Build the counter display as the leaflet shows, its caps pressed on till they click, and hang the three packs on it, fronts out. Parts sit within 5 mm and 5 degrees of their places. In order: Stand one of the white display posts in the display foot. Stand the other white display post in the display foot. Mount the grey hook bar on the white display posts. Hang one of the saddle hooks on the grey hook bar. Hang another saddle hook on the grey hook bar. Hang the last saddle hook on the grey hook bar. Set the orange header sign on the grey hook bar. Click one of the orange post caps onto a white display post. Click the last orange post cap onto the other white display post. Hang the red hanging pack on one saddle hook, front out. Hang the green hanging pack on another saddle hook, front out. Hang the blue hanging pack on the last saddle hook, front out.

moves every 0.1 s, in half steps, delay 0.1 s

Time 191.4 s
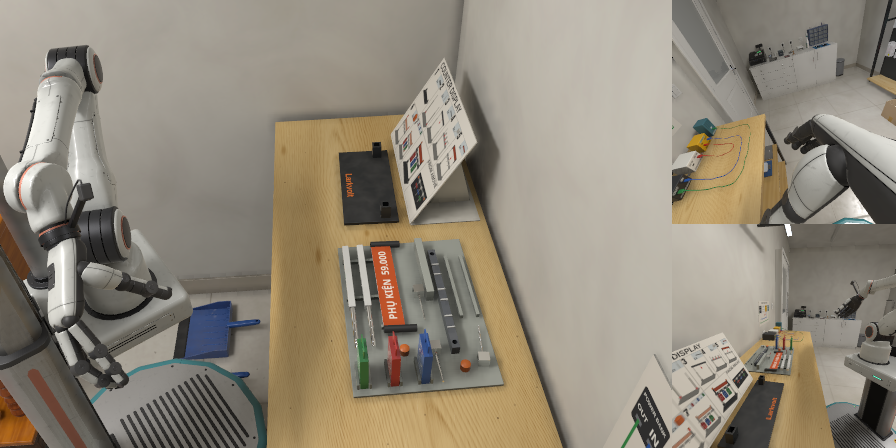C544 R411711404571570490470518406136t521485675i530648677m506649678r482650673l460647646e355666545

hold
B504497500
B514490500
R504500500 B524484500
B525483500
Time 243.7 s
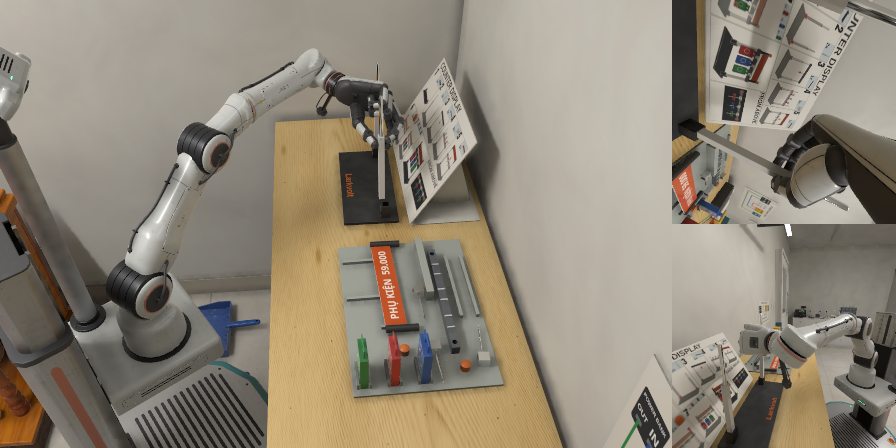C544 R520734569517524404598501517010t522551676i534583678m508582677r485561580l469560572e416715539

hold
R500498496
R503500492
R506502490499498502500
R507504488
R505504489
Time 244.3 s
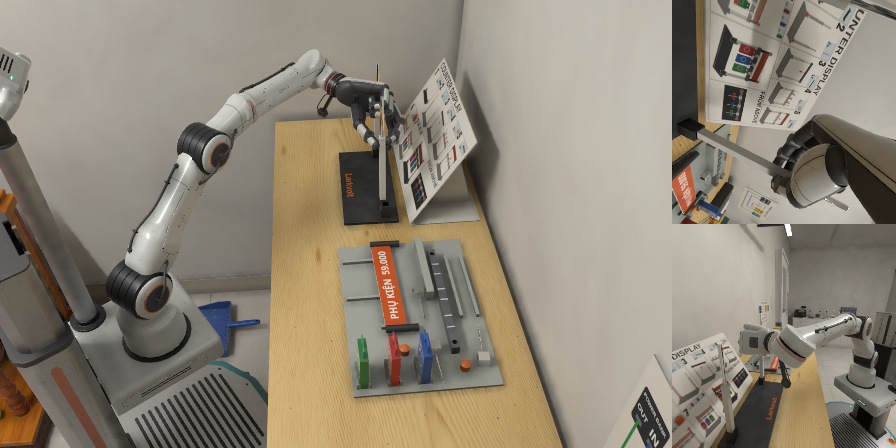C544 R521734568517523404598501518010t522551676i534583678m508582677r485561580l469560572e416714538

R505502489
R504502490
R505502492
R505502492
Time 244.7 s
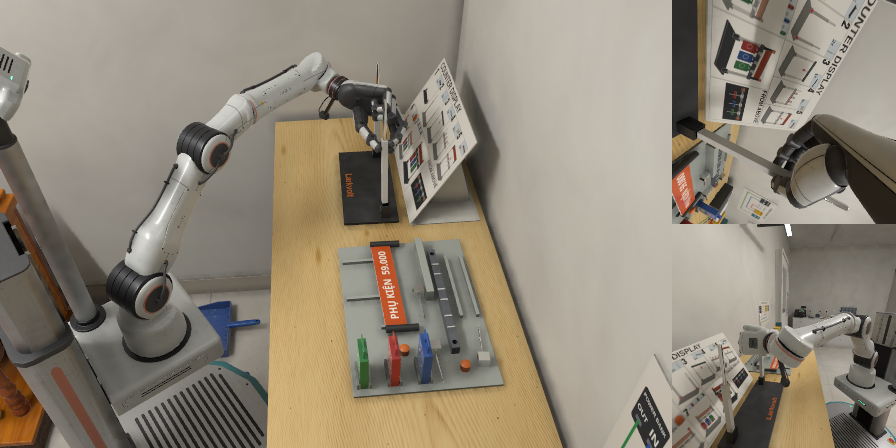C544 R522736566517523404598502518010t522551676i534583678m508582677r485561580l469560572e417713537

R505504489
R504504490
R503504492
R501504494
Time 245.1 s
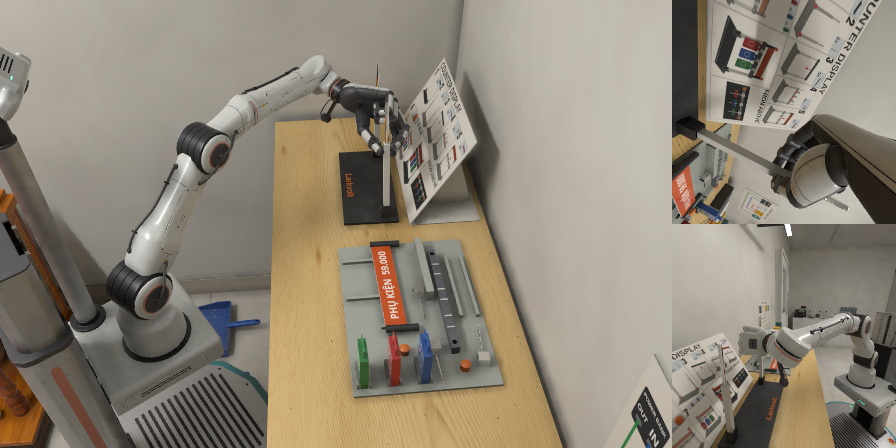C544 R524737565517523404598502518010t522551676i534583678m508582677r485561580l469560572e417713536

R500508496
R498510499
R497510501
R497508501
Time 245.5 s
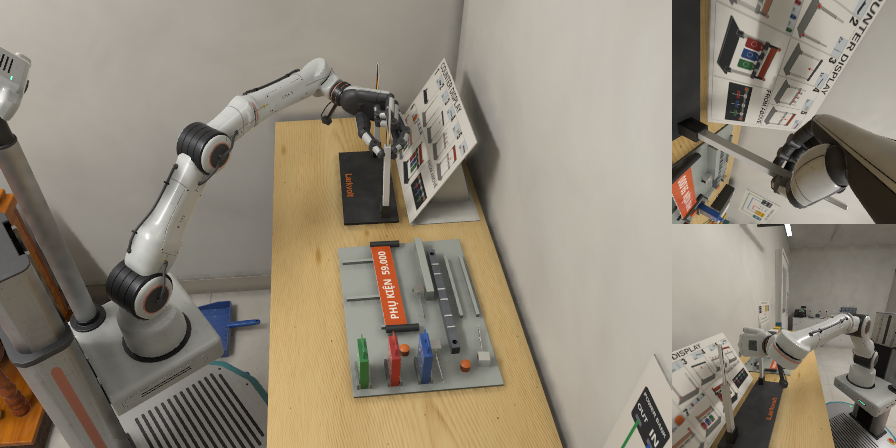C544 R524739564517524404598502518010t522551676i534583678m508582678r485561580l469560572e417713537

R498508499t504530488
R498510499
R498510499
R498508499
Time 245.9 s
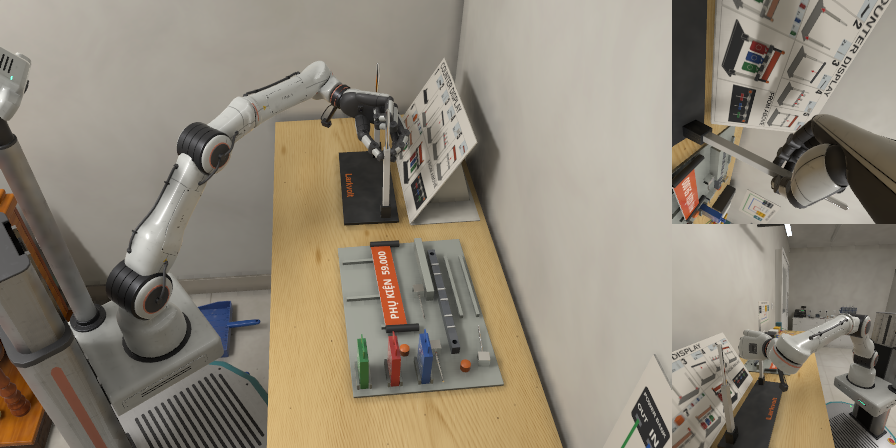C544 R524742565517524404598502518010t522551676i534583678m508582678r485561580l469560572e417713537

R497508498
R498510496
R499510497
R501510498
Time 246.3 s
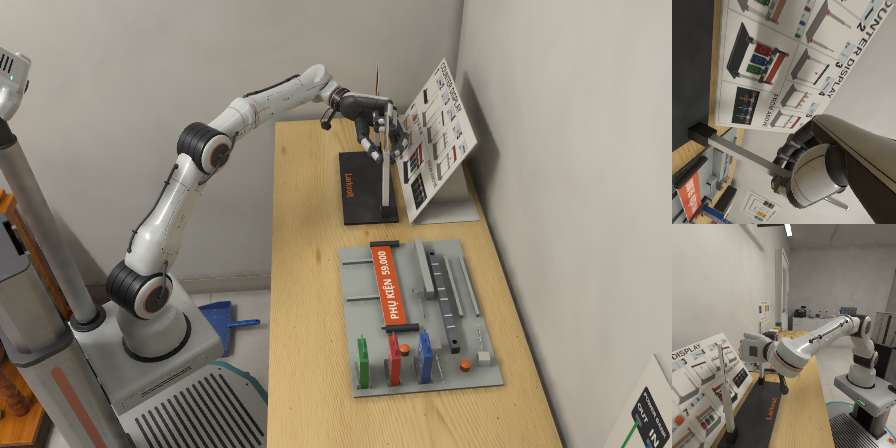C544 R523744565517523404598502518010t522551676i534583678m508582678r485561580l469560572e417713537

R499508497
R498510499
R498510499
R499510497
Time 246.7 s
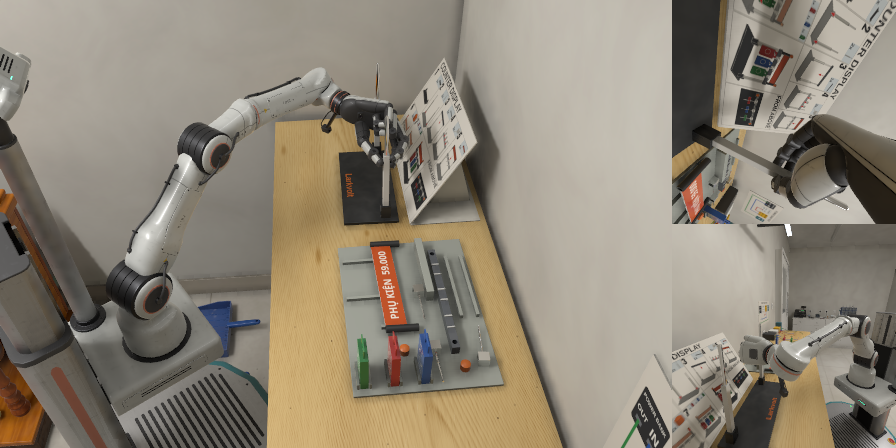C544 R523746565517523404598502518010t521551676i534583678m508582678r485561580l469560572e417713537

R499496497
hold
hold
hold
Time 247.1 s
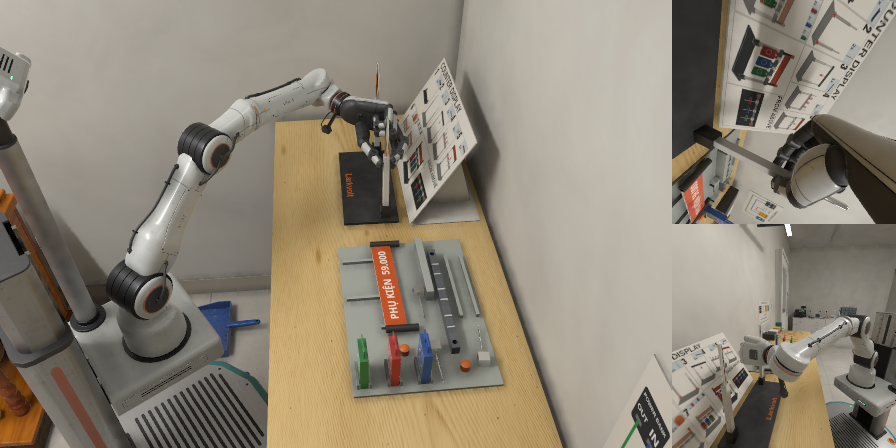C544 R523747565517524404598502518010t522551676i534583678m508582678r485561580l469560572e417713537

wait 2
Rt503520493i498489496m500492496
Rt501505498i499497499m500498499
Rt500499500i500501500m500501500
R498498499t500499500i500501500m500501500
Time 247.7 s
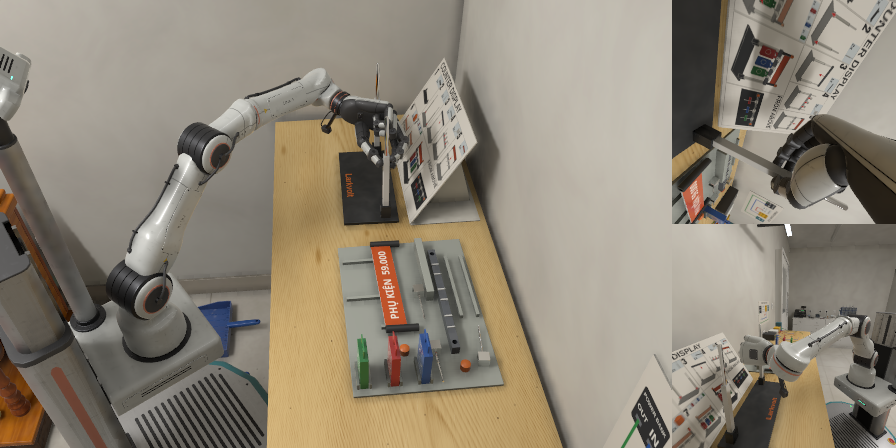C544 R523746565517524404598502518012t522549677i534583678m509582678r485561580l469560572e417713537

Rt500499500i500502500m500502500
Rt500498500i500502500m500502500
Rt500494500i500506500m500507500r500499502l500499502
Rt500492500i500508500m500508500r501496505l501496504
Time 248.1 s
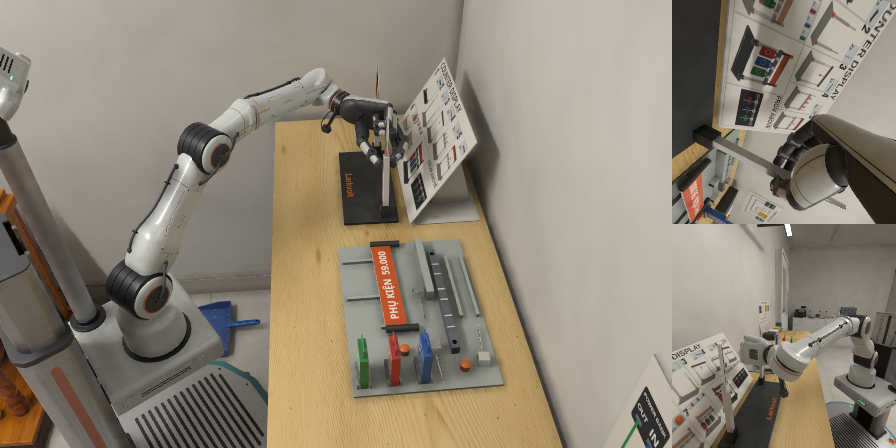C544 R523746565517523404598502518020t522546677i534587678m509587678r485560580l469559572e417713537

Rr500497509l500498506
Rt499497500m500503500r500499506l502497506
Rr500500503l501499507
Rr500500503l501499506
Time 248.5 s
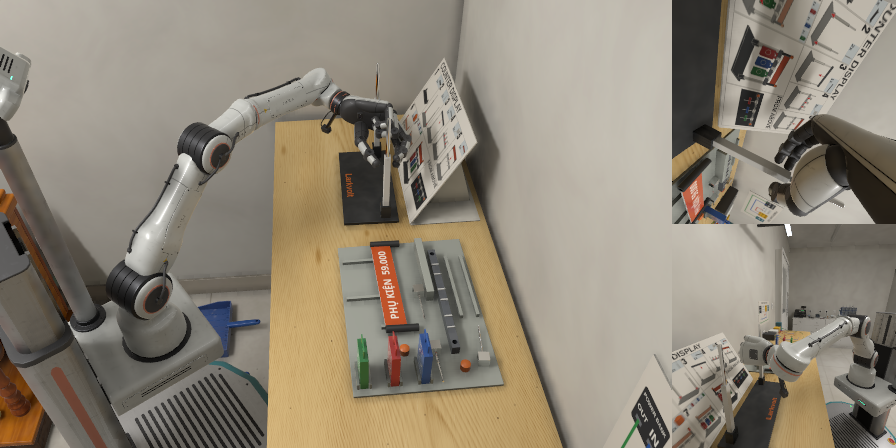C544 R523746565517524404598502518032t521540677i534594678m509593678r486557588l470555581e417713537

Rr500500503l500500503
Rr500500503l500500502
Rr500500503
hold
hold
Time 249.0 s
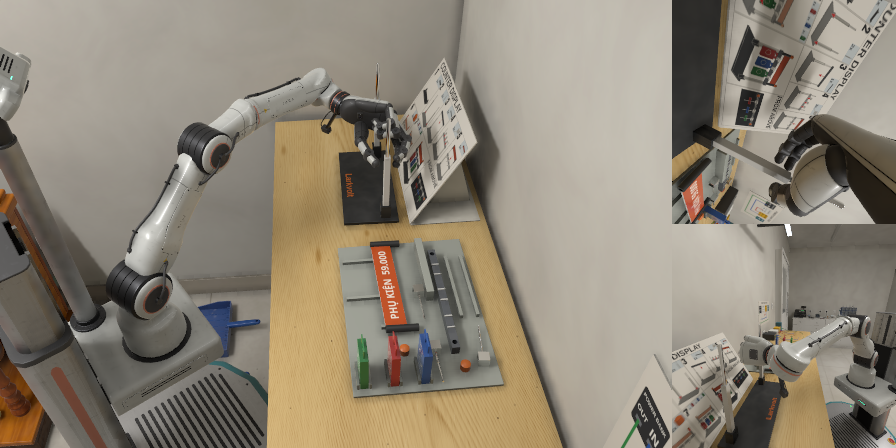C544 R523746565517524404598502518032t521540677i534594678m509593678r486557593l469555585e417713537

Rr500500501l501500500
hold
hold
R496492521t500501500i500498500
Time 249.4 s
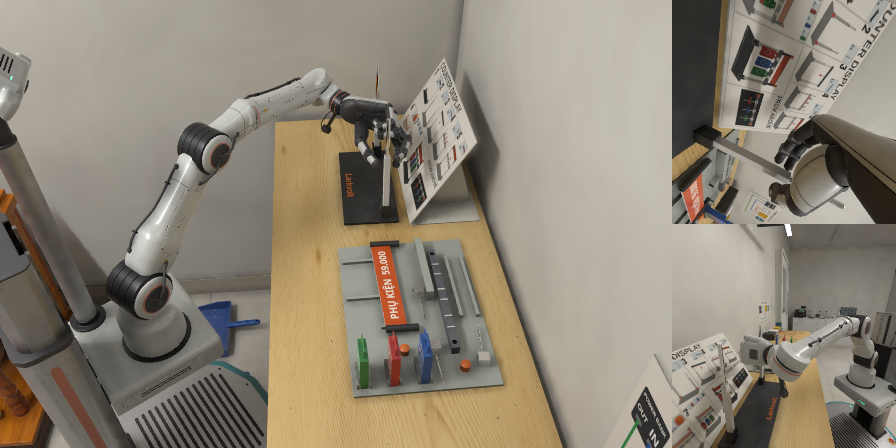C544 R523746565517523404598502518032t521540677i534594678m509593678r486557594l470555585e417713537

R493486545t501505499i499496499m500498499r500500499l500500499
R497482557503498499500t500502500i500498500m500498500r499500500l500501500
R512476552507496500500t500503500i500498500m500499500r500500499l500500499
R545464526519494500500t500505498i500497499m500498499r500501497l501501497
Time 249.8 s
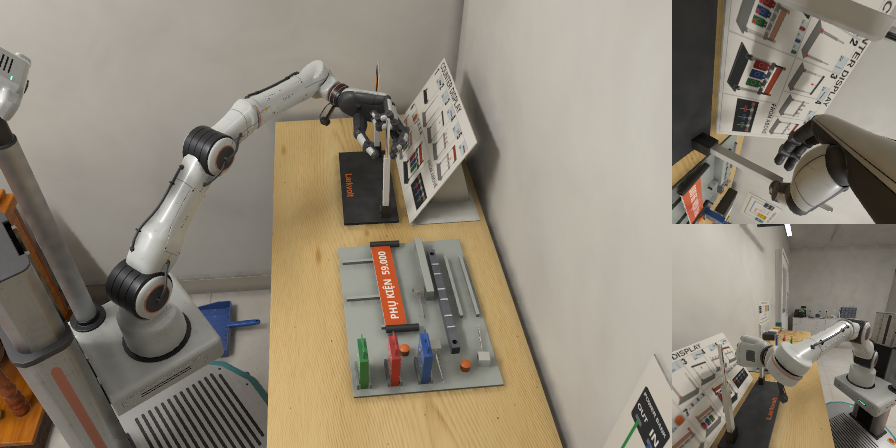C544 R523743575518525405598501519027t522542676i534591678m509591678r486557593l470556584e420723545

R576456495529490499500t500499500i500501500m500500501r500500501l501500500
R592450465534488498500i500502500m500500501r500500502
R588454449536488499500
R583454434538490500500
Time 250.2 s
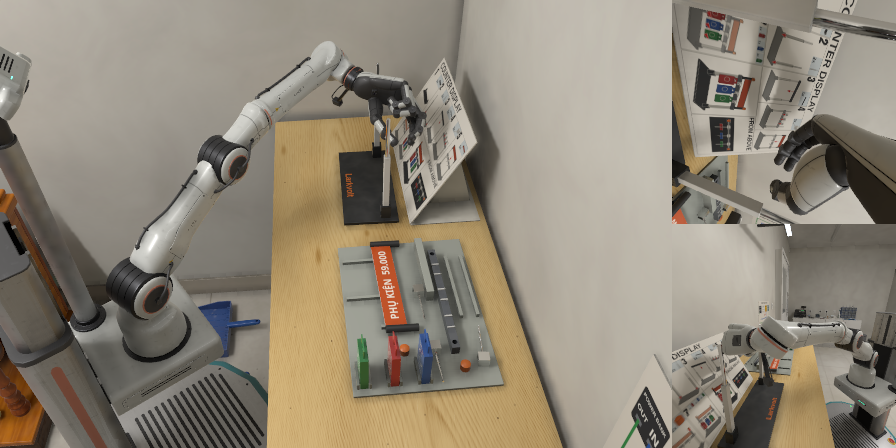C544 R537737575523541412597498524026t521543676i534591678m509591678r486557593l470556584e426727543

R577454425538492503500
R568458413539492505500
R558466402538492507500
R544474395536494506500
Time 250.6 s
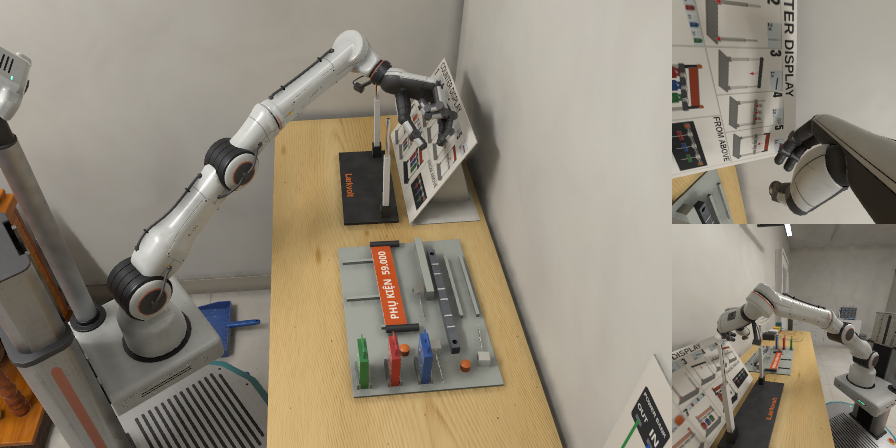C544 R553730561525564427596495528028t521542676i534591678m509591678r486557594l470556584e432721531

R533484391535496508500
R520498388533498511500
R510510386532498513500
R496522389531498515500
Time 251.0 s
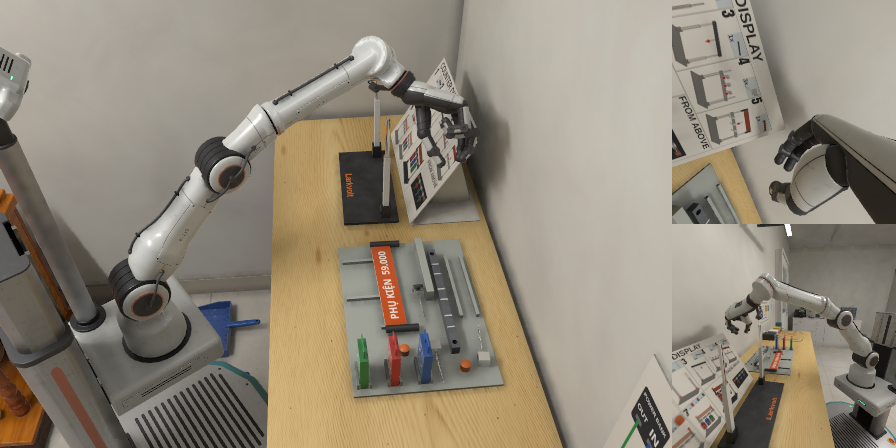C544 R561729536519583448596496529028t521542676i534591678m509591678r486557594l470556584e429705509

R488530394529500513500
R482542400529502511500
R480550403527502510500
R479554409526504507500
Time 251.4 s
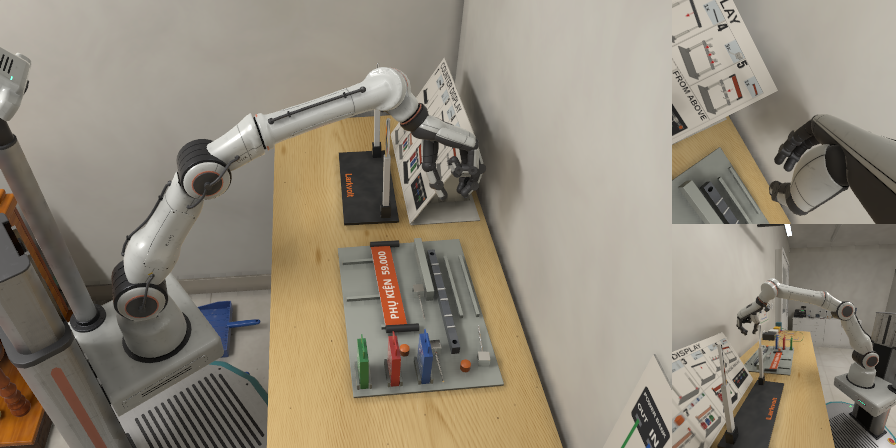C544 R558738515511594467596499528028t521542676i534591678m509591678r486557594l470556584e421696495

R480562410526506504500
R482564416525508501500
R483566417523510500500
R488568417523512498500
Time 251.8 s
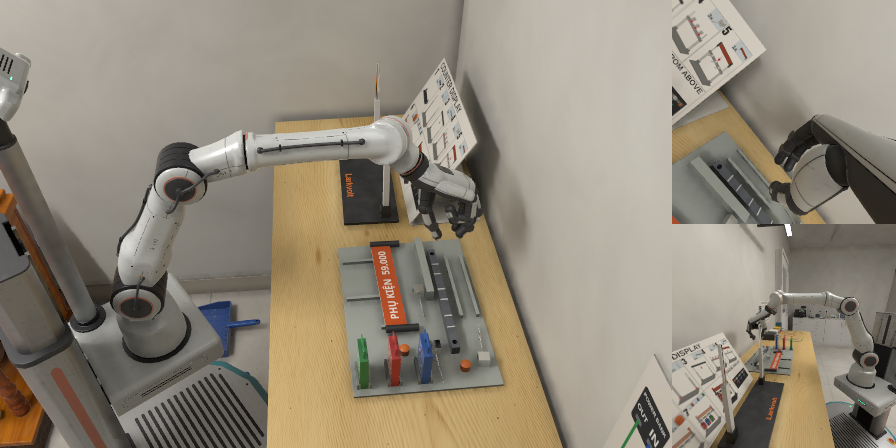C544 R554750499507598483597497524028t521542676i534591678m509591678r486557594l470556584e416693488

R491570416520514494500
R495564424517516492500
R499560433512516491500
R502548452507512493500
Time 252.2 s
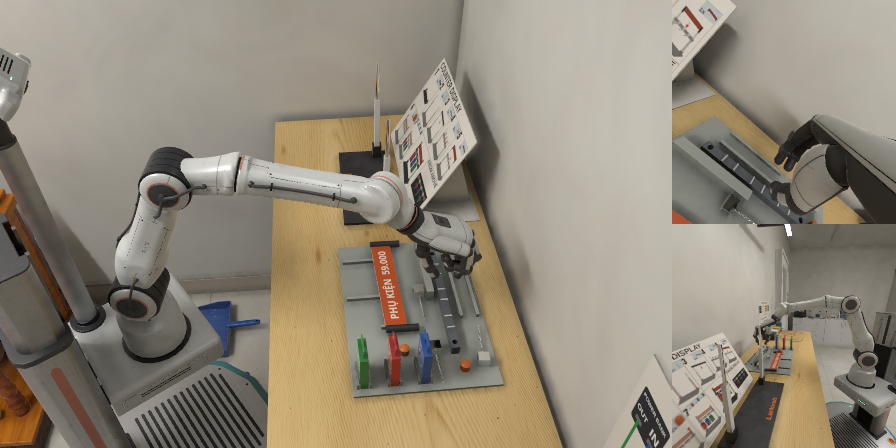C544 R553767481510599499599490512028t521542676i534591678m509591678r486557594l470556584e412691481

R500536469503508495500
R500518486
hold
hold
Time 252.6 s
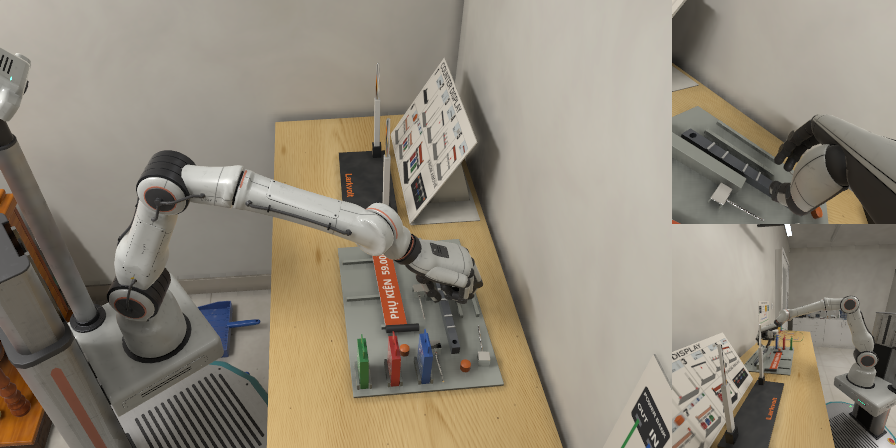C544 R554774475513599501599487507028t521542676i534591678m509591678r486557594l470556584e412691480

hold
hold
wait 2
R497498505
hold
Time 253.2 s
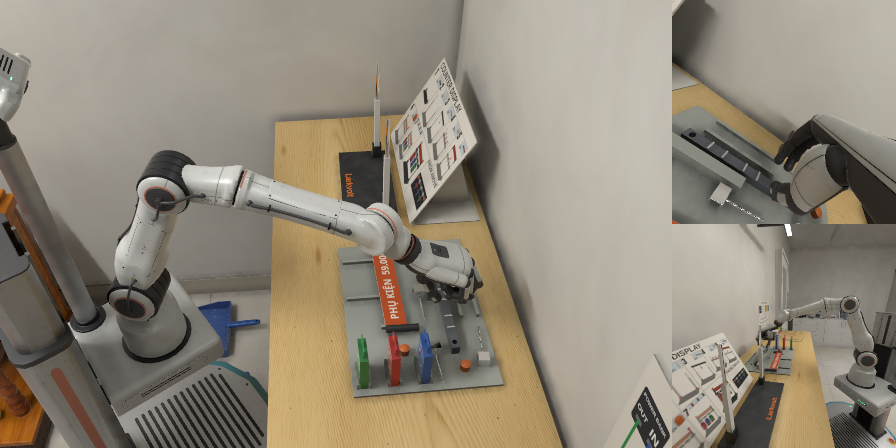C544 R554774475513599500599487507028t521542676i534591678m509591678r486557594l470556584e412691480

hold
hold
R496520502
R497542505
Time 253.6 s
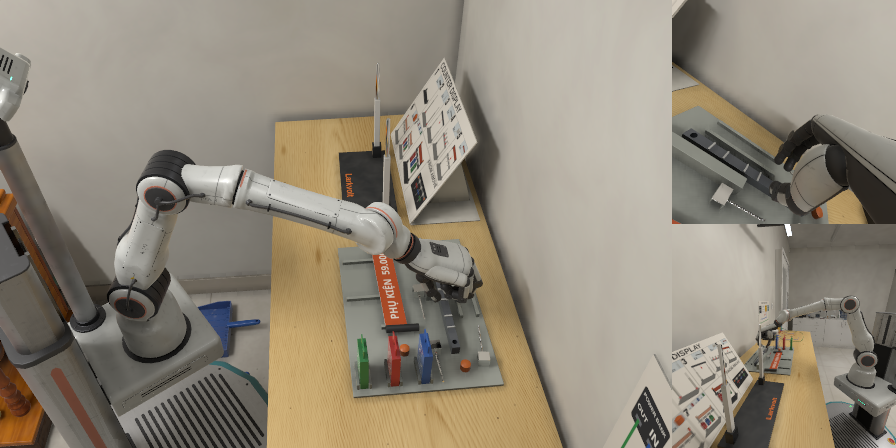C544 R553775476513599500599487507028t521542676i534591678m509591678r486557594l470556584e412691480

R497550505
R498544503
R497534501
R497526501
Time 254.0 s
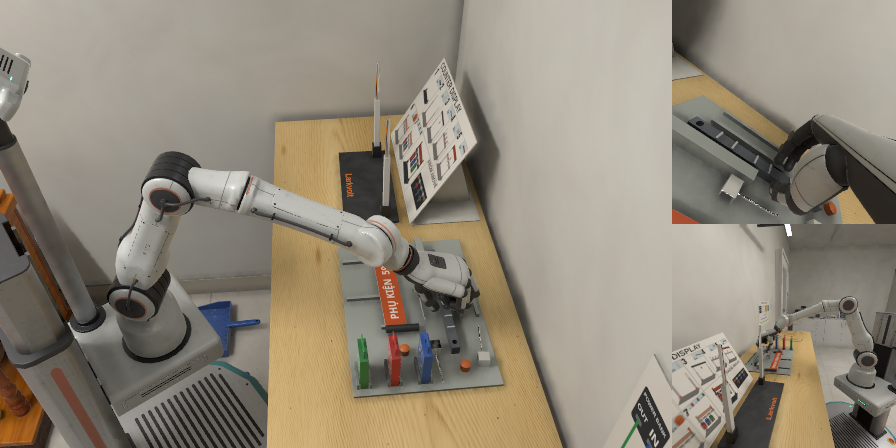C544 R553784477513599500599487507028t521542676i534591678m509591678r486557594l470556584e414692480

R498512499
hold
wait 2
R497500501t500505500i500495500m500495500
hold
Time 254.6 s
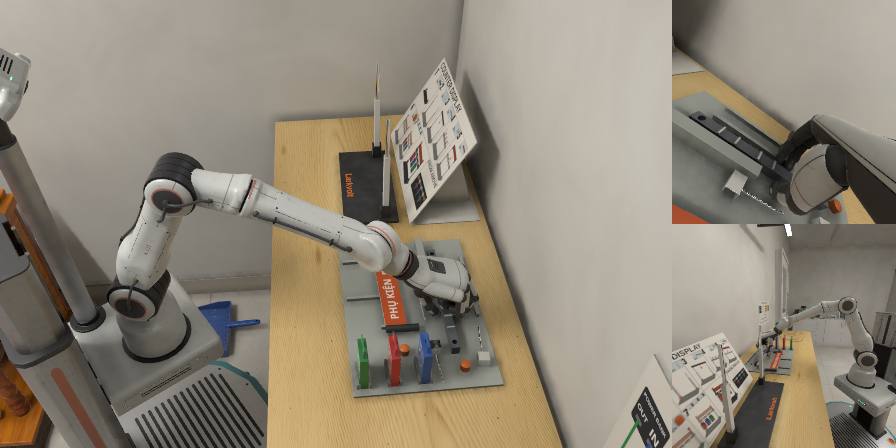C544 R553787476513599500599487507028t522542676i534591678m509591678r486557594l470556584e415693480

R499500502t500505500i500495500m500494500
Rt500504500i500495500m500494500
Rt500504500i500495500m500494499
Rt500499500i500495500m500500499
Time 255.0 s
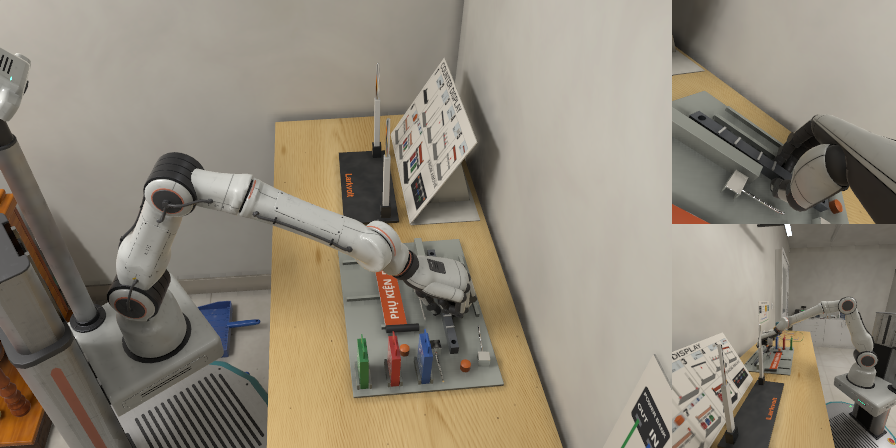C544 R553787477513599500599487507015t522547677i534584678m509584679r486557594l470556584e415693480

Rt500506498i499498499m500496498r500500499
Rt501518494i498493497m500491496r500500496l500500497
Rt503528490i497488495m499487494
Rt503529489i498487495m499486494r500500496l501501496
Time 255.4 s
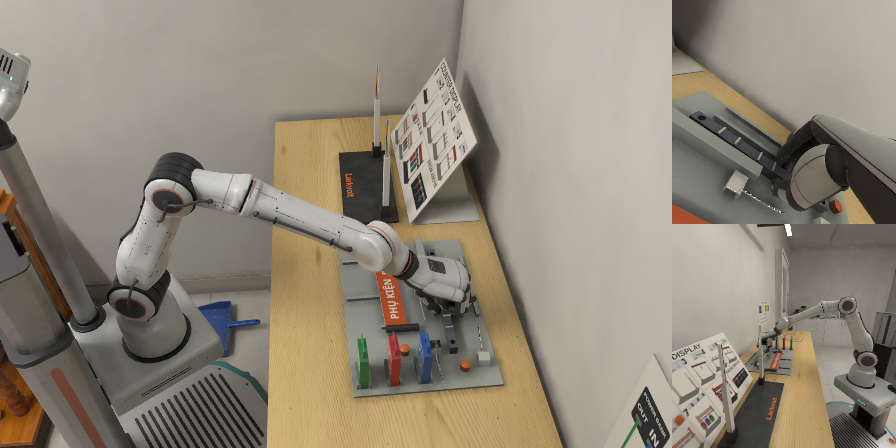C544 R553787477513599500599487507013t521548676i533583678m509583678r486557591l470556583e415693480

Ri498487495r500500496l501501496
Rt503528490r500500496
Rr500501496l500501497
Rr500501496l500501497
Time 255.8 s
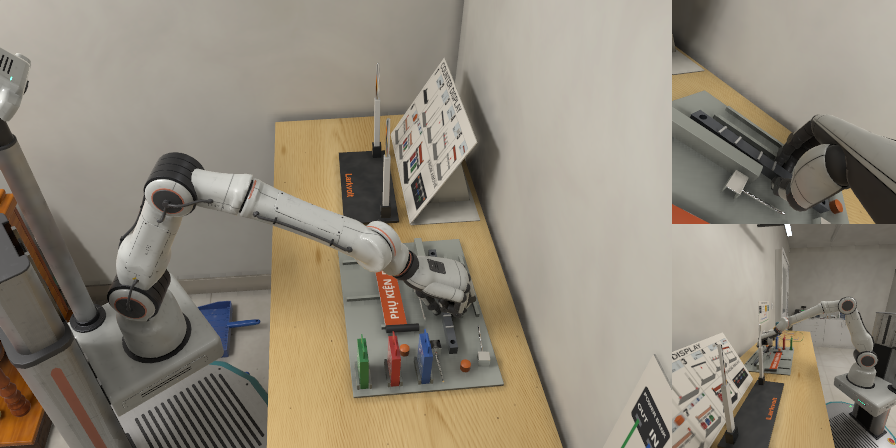C544 R553787477513599500599487507012t522549676i533583678m509582678r486557586l470557578e415693480

R498496499
R498478499r500501496l500501497
R497460501
R497450501
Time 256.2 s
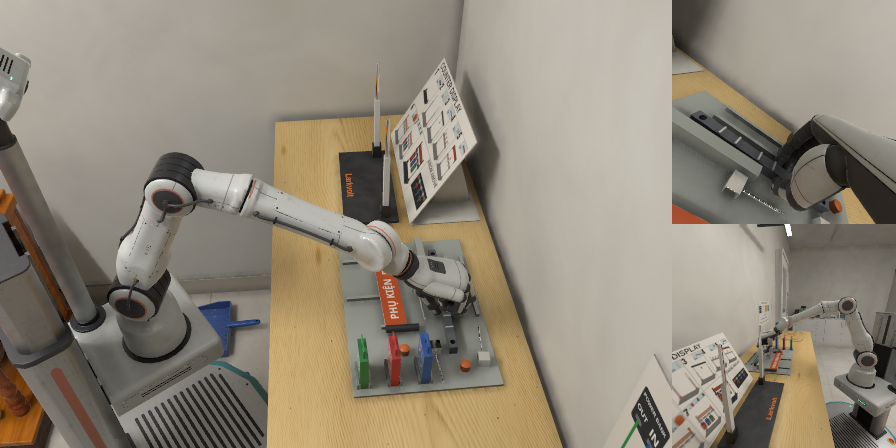C544 R553785476513599500599487507012t522549676i533583678m509582678r486558582l469558574e414692480

R497456501r499502498l500501498
R497472501
hold
hold
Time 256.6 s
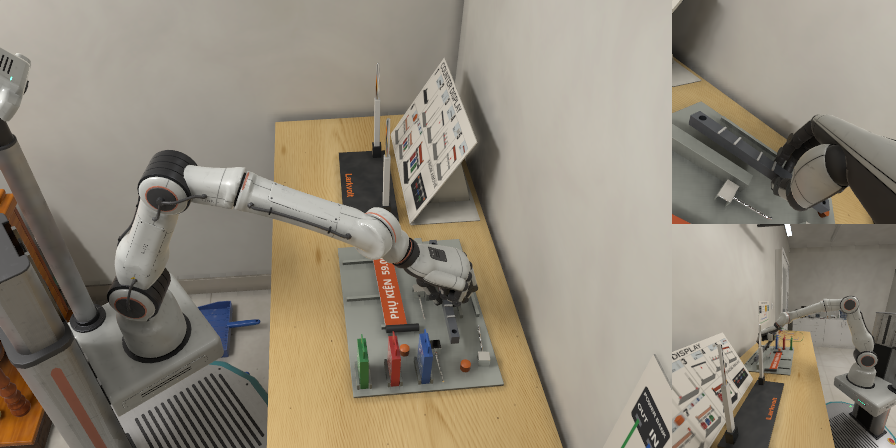C544 R553777477513599500599487507012t522549676i533583678m509582678r486560579l469559572e413691480

hold
hold
R498492499
R498482499e498484499
R498470499e500470500
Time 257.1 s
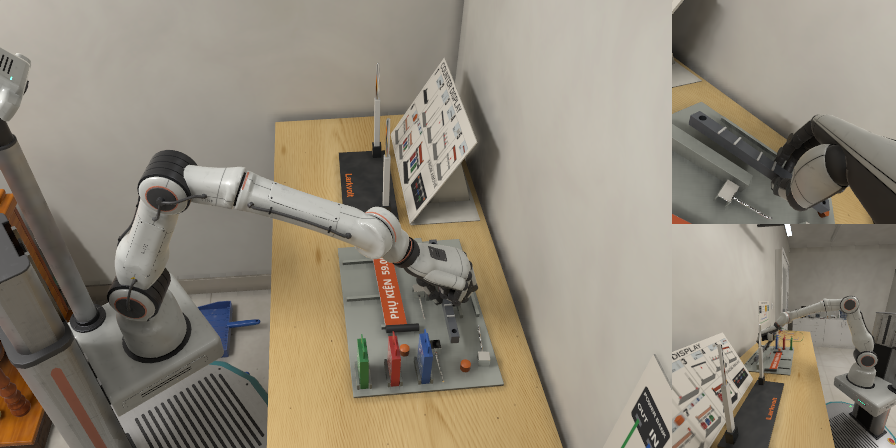C544 R553777477513599500599487507012t522549676i533583678m509582678r486560579l469560572e413691480

R497460501e500460500
R497454501e497458501
R497444501e496456500
R497444501e497456501
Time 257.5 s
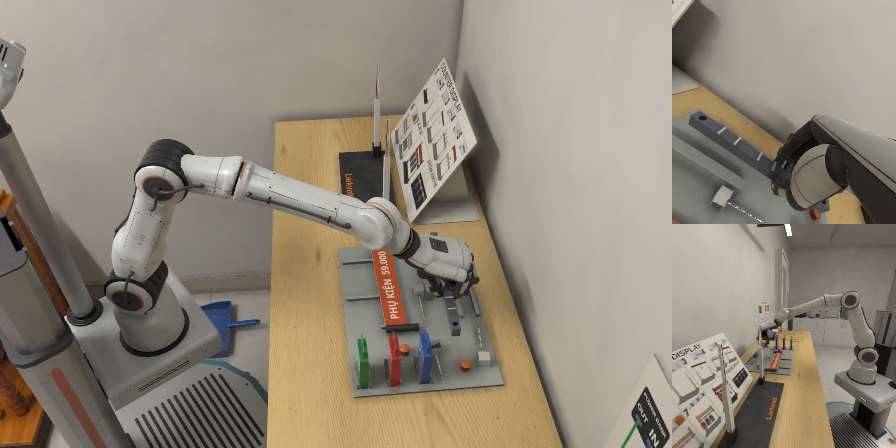C544 R553770476513599500599487507012t522549676i533583678m509582678r486560579l469560572e412684480

R497452501e498458499
R497458501e500460500
R497456501e500460500
R497458501e500460500
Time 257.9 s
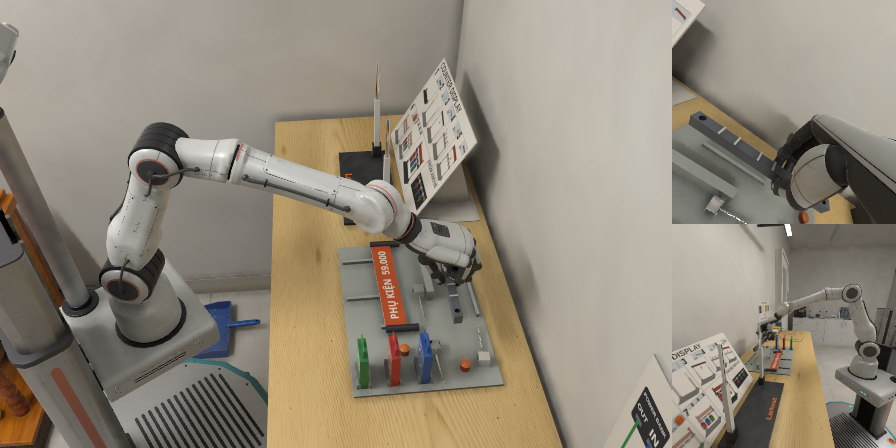C544 R553758477513599500599487507012t522549676i533583678m509582678r486560579l469560572e412672480

R498458499e500460500
R498460499e500460500
R497456501e500460500
R497458501e500460500
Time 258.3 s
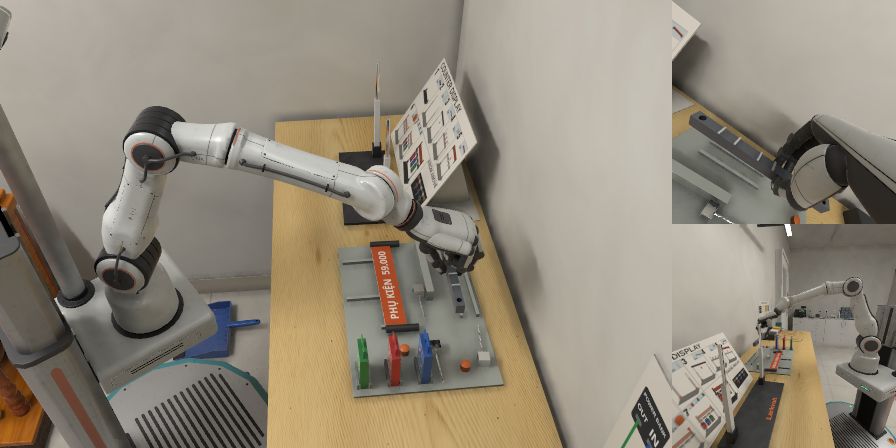C544 R553750476513599500599487507012t522549676i533583678m509582678r486560579l469560572e412666480

R497458501e500460500
R497458501e500460500
R497456501e500458500
R497456501e500458500
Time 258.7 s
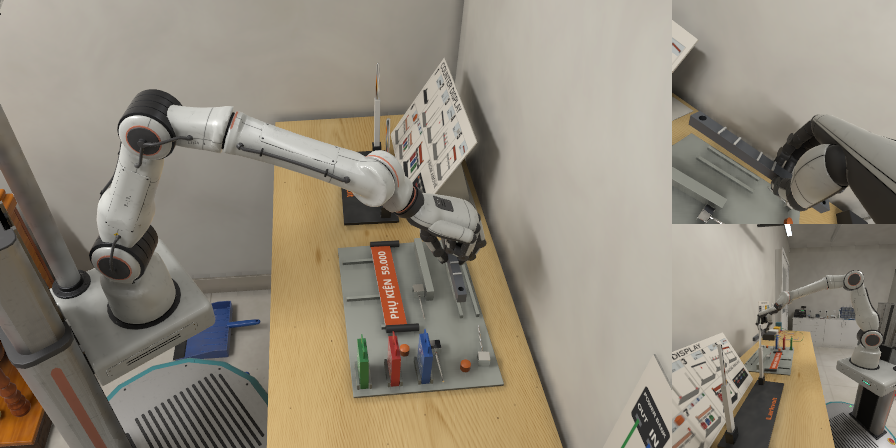C544 R553741476513599500599487507012t522549676i533583678m509582678r486560579l469560572e412655480

R497456501e500458500
R497454501e500458500
R497456501e500458500
R498460499e500458500
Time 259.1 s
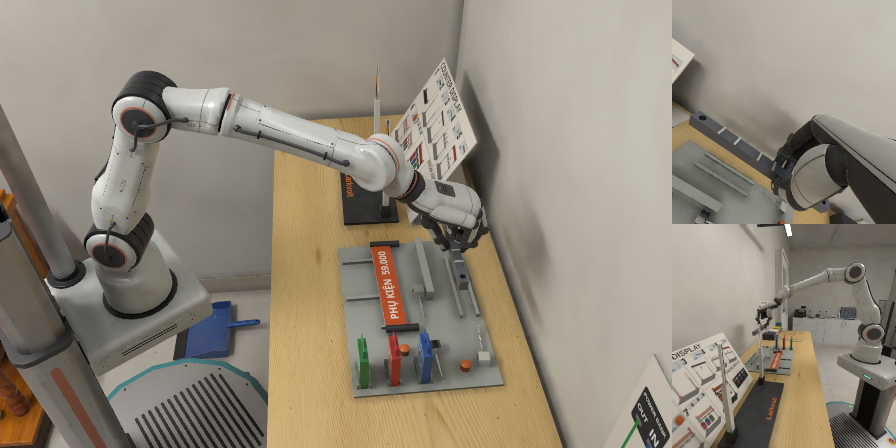C544 R553733477513599500599487507012t522549676i533583678m509582678r486560579l469560572e412648480

R498470499e503460499
R497480501e503474499
R497490501
R497494501501500498500
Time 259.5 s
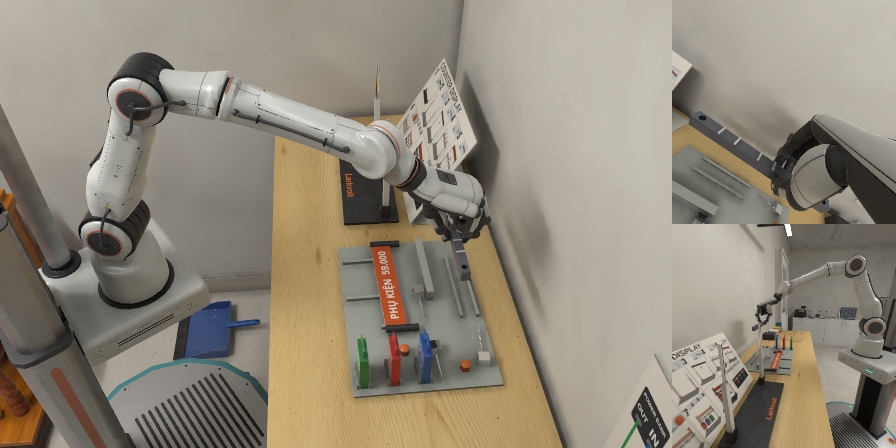C544 R553727477513599500599487507012t522549676i533583678m509582678r486560579l469560572e413640480

hold
hold
hold
R493482522
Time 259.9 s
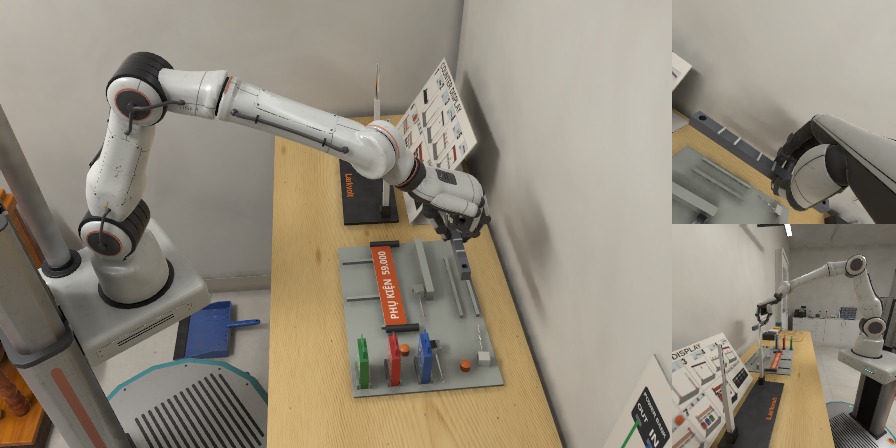C544 R553726476514599501599486507012t522549676i533583678m509582678r486560579l469560572e412640480

R489468548501498503500
R485462573500498504500
R482462585499498506500
R481462594499498506500
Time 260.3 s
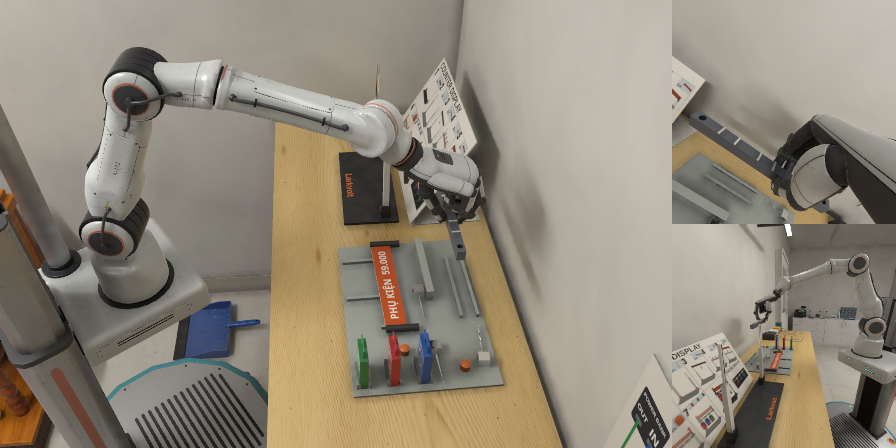C544 R551721488511599501599489508012t522549676i533583678m509582678r486560579l469560572e410639483

R481464594500500504500
R480466596500500504500
R480466596498500503500
R481466599499502502500
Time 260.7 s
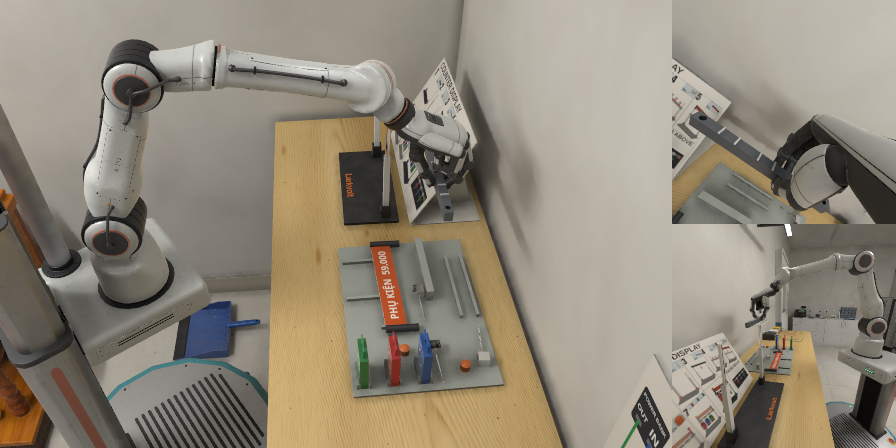C544 R547714509508600499599492508012t522549676i533583678m509582678r486560579l469560572e408638488

R479468598501502503500
R478470597501502503500
R476472596499502502500
R475474597500502500500
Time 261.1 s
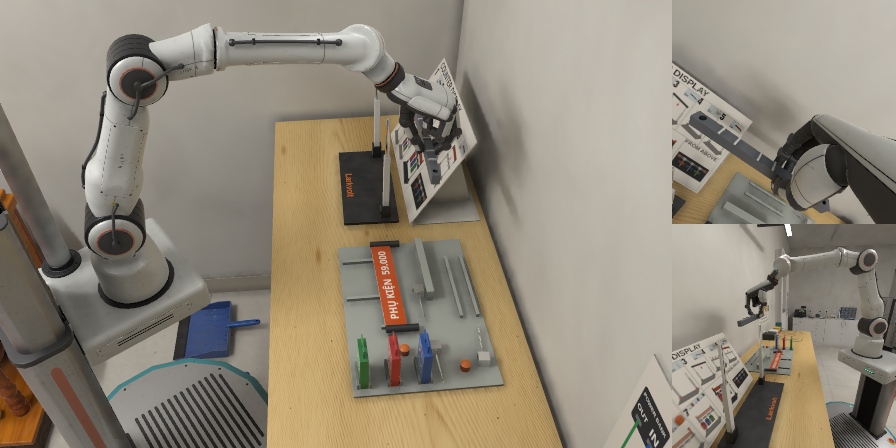C544 R543708530506600498600494506012t522549676i533583678m509582678r486560579l469560572e407638493

R474476595
R471480595501500498500
R469480596
R464482595501500498500
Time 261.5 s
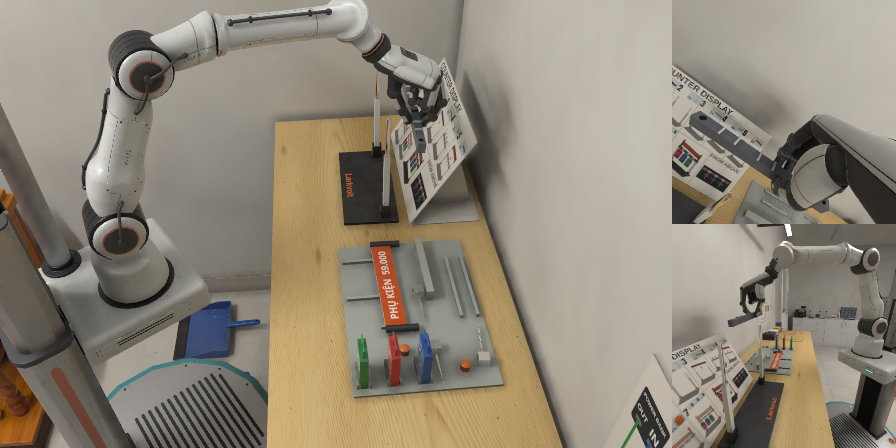C544 R538703551507600497600493505012t522549676i533583678m509582678r486560579l469560572e407639499

R464484593502502497500
R459490592502500497500
R456492590502500497500
R457494584503500495500
